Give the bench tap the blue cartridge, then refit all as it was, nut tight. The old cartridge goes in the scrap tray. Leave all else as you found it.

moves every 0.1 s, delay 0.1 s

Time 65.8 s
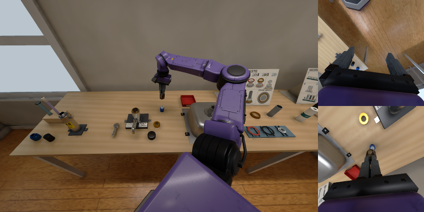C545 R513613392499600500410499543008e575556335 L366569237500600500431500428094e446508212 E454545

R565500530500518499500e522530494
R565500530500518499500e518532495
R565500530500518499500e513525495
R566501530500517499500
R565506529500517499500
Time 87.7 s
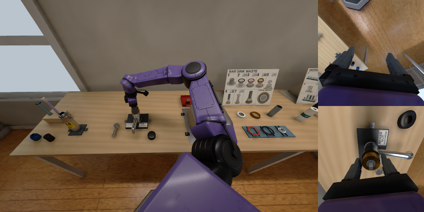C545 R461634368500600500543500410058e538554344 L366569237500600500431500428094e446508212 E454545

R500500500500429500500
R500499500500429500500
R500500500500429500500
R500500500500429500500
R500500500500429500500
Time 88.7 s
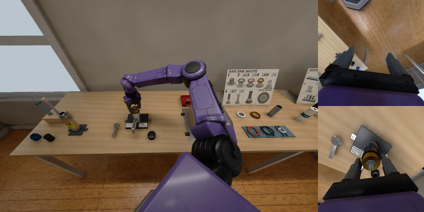C545 R461634369500600500557500582058e537554343 L366569237500600500431500428094e446508212 E454545

R500499500500429500500
R500500499500429500500
R500500499500429500500
R500500500500429500500
R500500500500429500500
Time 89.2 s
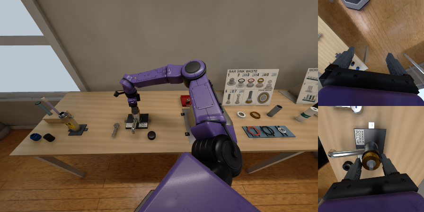C545 R461634368500600500468500595058e537553343 L366569237500600500431500428094e446508212 E454545

R500500500500429500500
R500500500500429500500
R500500500500429500500
R500500500500429500500
R500500500500432500500
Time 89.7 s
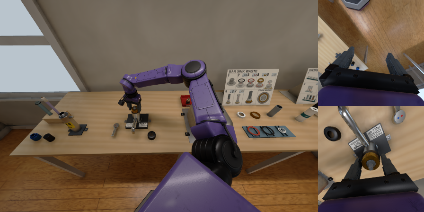C545 R461634368500600500400500509058e537553343 L366569237500600500431500428094e446508212 E454545

R500500500500444499500
R500500500500459499500
R500500500500477499500
R500500500500489500500
hold
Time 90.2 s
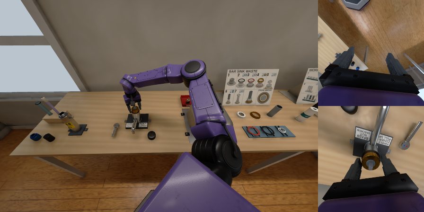C545 R461634369500600500411500454058e537553343 L366569237500600500431500428094e446508212 E454545

R500500499500500500460
R500499499500501500460
R500499500500500500460
R500499499500500500490
R500499499500500500490
R500499499500500500490
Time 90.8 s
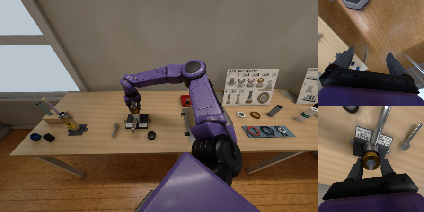C545 R461634368500600500412500453048e537553343 L366569237500600500431500428094e446508212 E454545

hold
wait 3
R500499499500523500500
R500499499500547500500
R500500499500566500500
R500500499500570500500
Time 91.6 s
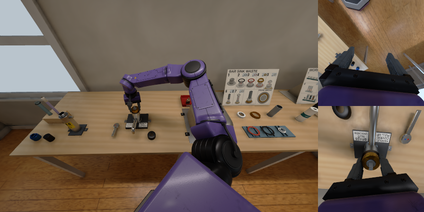C545 R461634368500600500402500483048e537553343 L366569237500600500431500428094e446508212 E454545

R500500499500570501500
R500500499500571501500
R500500499500571501500
R500500499500571501500
R499500500500571501500
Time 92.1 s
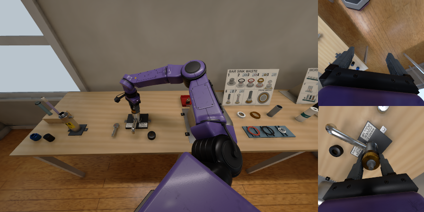C545 R462634368500600500435500576048e537554343 L366569237500600500431500428094e446508212 E454545

R499500500500571501500
R499500500501571500500
R499500500501571500500e500497499
R499500500501571500500
R499500500501571500500
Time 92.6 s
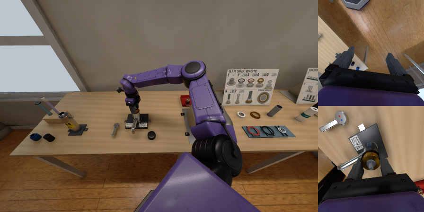C545 R461634368500600500533500595048e537554343 L366569237500600500431500428094e446509212 E454545

R499500500501571500500
R499500500501571500500
R499500500501571500500
R500500501501571500500
R500500501501571500500
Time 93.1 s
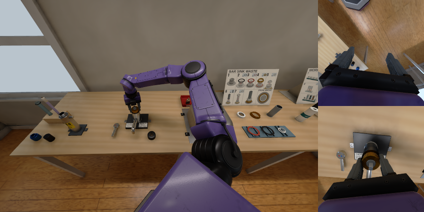C545 R461634368500600500598500520048e537554343 L366569237500600500431500428094e446508212 E454545

R500500501500571500500
R500500501500571500500
R500500500500571500500
R500500500500571500500
R500500500500572500500
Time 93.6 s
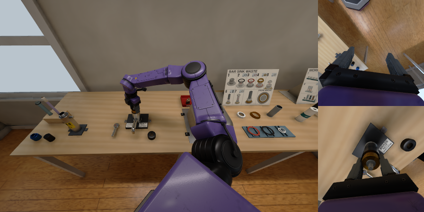C545 R461634368500600500558500419048e538555344 L366569237500600500431500428094e446508212 E454545

R500500500500571500500
R500500500500569500500
R500500500500557500500
R500499500500542500510
R500499500500523500500
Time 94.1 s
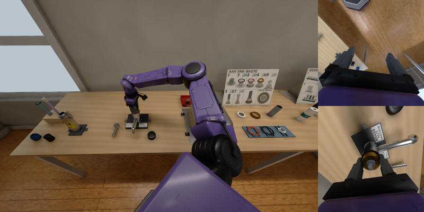C545 R461635368500600500476500403048e538555344 L366569237500600500431500428094e446508212 E454545

hold
R500500500
R500500500500496500500
R500500500500477500500
R500500500500455500500
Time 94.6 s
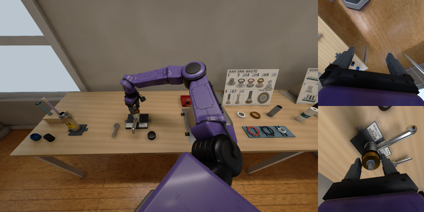C545 R461634369500600500469500405058e538555344 L366569237500600500431500428094e446508212 E454545

R500500500500437500500
R500500499500431500500
R500500499500429500500
R500500499500429500500
R500500500500429500500
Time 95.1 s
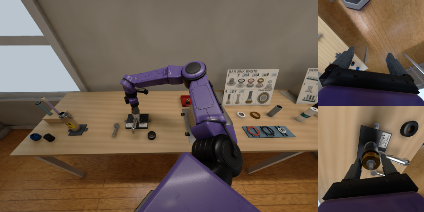C545 R461634368500600500561500421058e538555344 L366569237500600500431500428094e446508212 E454545

R500500500500429500500
R501500500500429500500
R501500500500429500500
R500500500500429500500
R500500500501429500500
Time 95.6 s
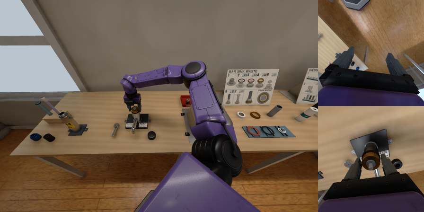C545 R462634368500600500600500502058e538554344 L366569237500600500431500428094e446508212 E454545

R500499500501429500500
R500499500500429500500
R500499500500429500500
R500500500500429500500
R500500500500429500500
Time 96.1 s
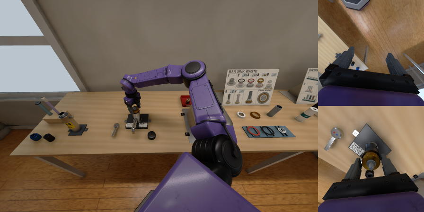C545 R461634368500600500549500587058e537554344 L366569237500600500431500428094e446508212 E454545

R500500500500429500500
R500500500500429500500
R500500500500429500500
R500500500500429500500
R500499500500429500500
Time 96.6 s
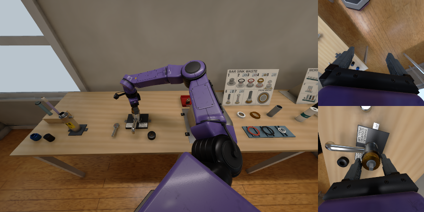C545 R461634368500600500449500586058e538554343 L366569237500600500431500428094e446508212 E454545

R500500500500429500500
R500500500500429500500
R500500500500429500500
R500500500500432500500
R500500500500444500500
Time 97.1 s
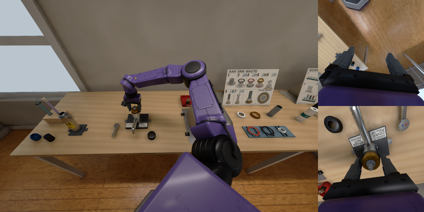C545 R461634368500600500400500499058e537554343 L366569237500600500431500428094e446508212 E454545

R500500500500459499500
R500500500500477499500
hold
R500500499500497500500
R500500499500499500460
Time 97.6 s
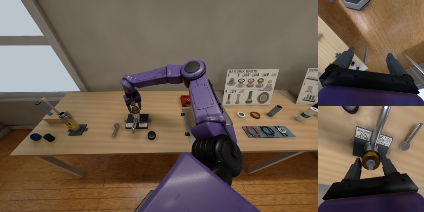C545 R461634369500600500412500453058e537553343 L366569237500600500431500428094e446508212 E454545

R500499500500500500460
R500499500500500500460
R500499500500501500490
R500499500500500500490
R500499500500500500490
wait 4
R500499500500523501500
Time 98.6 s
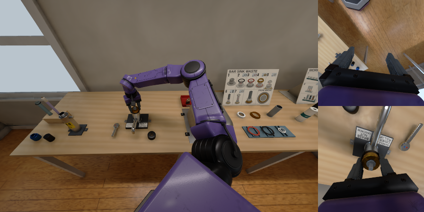C545 R461635368500600500412500453048e537553343 L366569237500600500431500428094e446508212 E454545

R500499500500546501500
R500499500500565501500
R500499500500570500500
R500499500501571500500
R500499500501571500500
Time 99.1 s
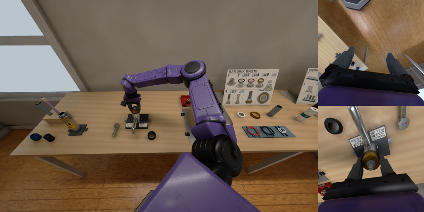C545 R461635368500600500403500523048e537554343 L366569237500600500431500428094e446508212 E454545

R500499500501571500500
R500499500501571500500
R500499500501571500500
R500500500501571500500
R500500500501571500500
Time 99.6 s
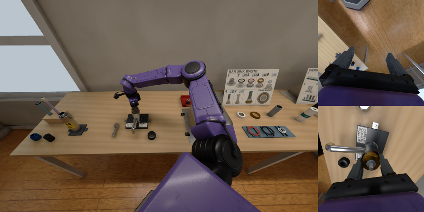C545 R461635368500600500471500596047e537554343 L366569237500600500431500428094e446508212 E454545

R500500500501571500500
R500500500501571500500e500498499
R500500500501571500500
R500500500501571500500
R500500500501571500500
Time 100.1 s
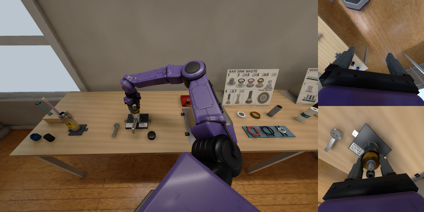C545 R461634368500600499568500573047e537554344 L366569237500600500431500428094e446508212 E454545

R500500500501572500500
R500500500501572500500
R500500500501571500500
R500500500500571500500
R500500500500571500500
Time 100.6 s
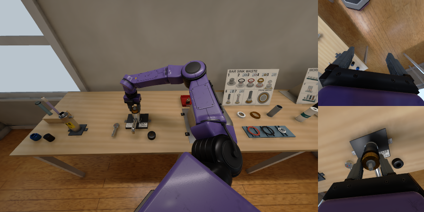C545 R461635368500600500595500468047e538554344 L366569237500600500431500428094e446508212 E454545

R500500500500571500500
R500500500500571500500
R500500500500571500500
R500500500500571500500
R500500500500569500500
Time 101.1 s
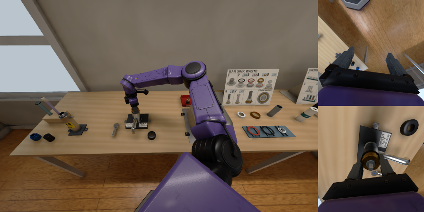C545 R461635368500600500520500402047e538555344 L366569237500600500431500428094e446508212 E454545

R500499500500557500500
R500499500500541500511
R500499500500523500500
R500500500500507500500
R500500500500481500500
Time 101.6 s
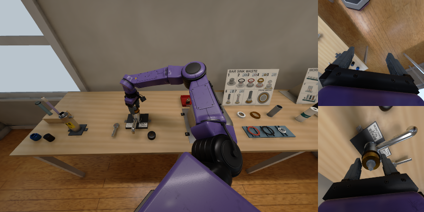C545 R461634368500600500464500407058e538555344 L366569237500600500431500428094e446508212 E454545

R500500500500457500500
R500500500500439500500
R500500499500433500500
R500500499500432500500
R500500499500432500500
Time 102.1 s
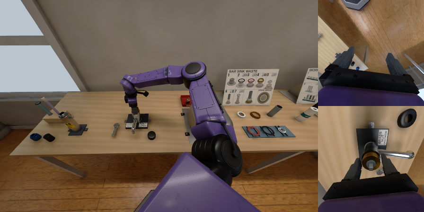C545 R461635368500600500531500405058e538555344 L366569237500600500431500428094e446508212 E454545

R500500500500432500500
R500500500500432500500
R500500500500432500500
R500500500500432500500
R500500500501432500500
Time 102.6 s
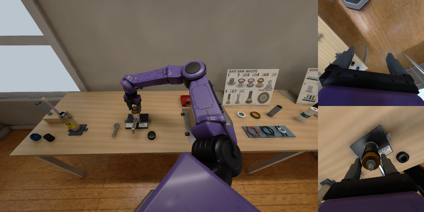C545 R461635368500600500599500484058e538555344 L366569237500600500431500428094e446508212 E454545

R500500500501432500500
R500500500500432500500
R500499500500432500500
R500499500500432500500
R500499500500432500500
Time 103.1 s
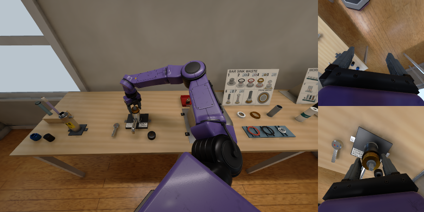C545 R461635368500600500574500567058e537554344 L366569237500600500431500428094e446508212 E454545

R500500500500432500500
R500500500500434500500
R500500500500445500500
R500500500500460500500
R500500500500477500500
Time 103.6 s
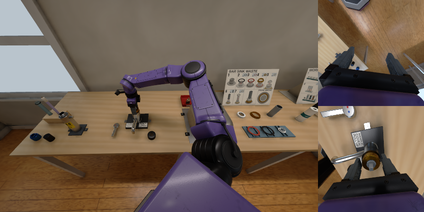C545 R461635368500600500490500600058e537554343 L366569237500600500431500428094e446508212 E454545

hold
hold
R500500500500500500460
R500499500500501500460
R500499500500501500460
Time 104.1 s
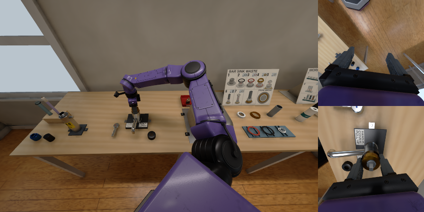C545 R461635368500600500476500597048e537554343 L366569237500600500431500428094e446508212 E454545

R500499500500500500490
R500499500500503500490
R500499500500521500490
R500499500500541500500
R500499500500557500500
R500500500500563500500
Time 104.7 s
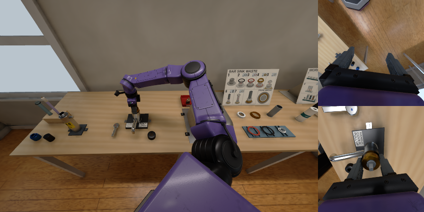C545 R461635368500600500505500600048e537554343 L366569237500600500431500428094e446508212 E454545

R500500500500564500500
R500500500500564500500
R500500500500564500500
R500500500500564500500
R500500500500564500500
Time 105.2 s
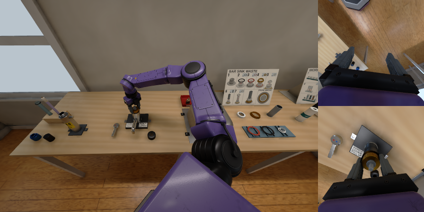C545 R461635369500600500578500563048e537554344 L366569237500600500431500428094e446508212 E454545

R500500500500564500500
R500500500500564500500e499497499
R500500500500565500500
R500500500500565500500
R500500500500564500500
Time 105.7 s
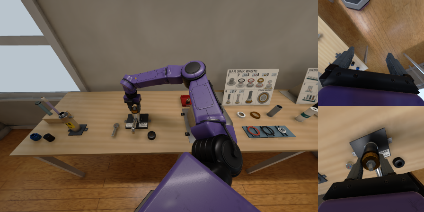C545 R461635369500600500594500465048e537554344 L366569237500600500431500428094e446508212 E454545

R500500500500558500500
R500499500500552500500
R499500500500546500500
R499499500500540500500
R500499500500534500500
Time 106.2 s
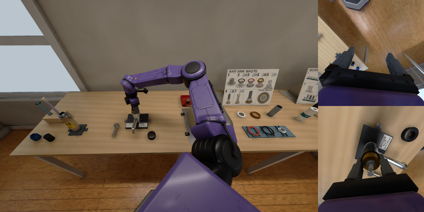C545 R461635368500600500544500410048e537554344 L366569237500600500431500428094e446508212 E454545

R500500500500528500500
R500500500500518500500
hold
hold
hold
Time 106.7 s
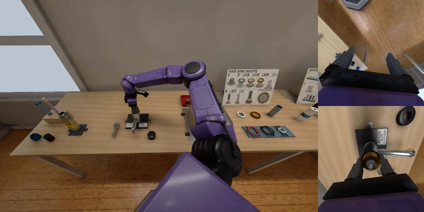C545 R461635368500600500515500401048e537554344 L366569237500600500431500428094e446508212 E454545

R500500500500507500500
R500500500500513500500
R500500500500518500500
R501500500500520500500
R501500500500516500500
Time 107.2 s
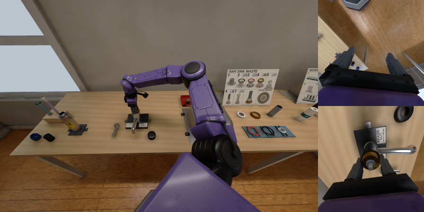C545 R461635368500600500505500400048e537554344 L366569237500600500431500428094e446508212 E454545

hold
hold
hold
R500500500500502500516
hold
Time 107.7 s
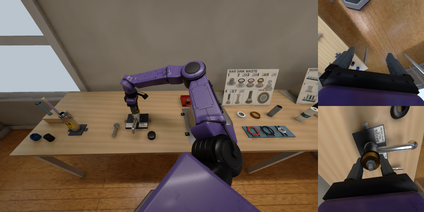C545 R461635368500600500495500400064e537554344 L366569237500600500431500428094e446508212 E454545

hold
hold
R500498500
R500492500
R500484500
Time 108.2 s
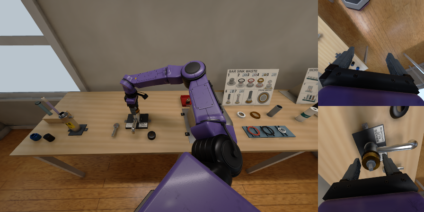C545 R461635368500600500494500400064e537554344 L366569237500600500431500428094e446508212 E454545

R501471498
R504463495500498500500
R512466486500492500500
R521477476500485500508
R532489464500479500500
